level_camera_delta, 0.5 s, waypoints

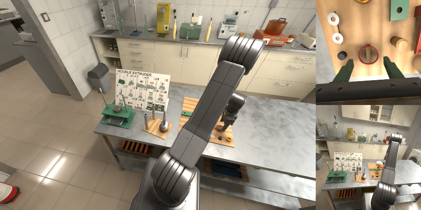R 430 696 510, 0 100 0, 25 0 97, 69. Base. Head 13 45. Camera 762, 0 71 71, 100 0 0

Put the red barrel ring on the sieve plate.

R500538500 B500500500
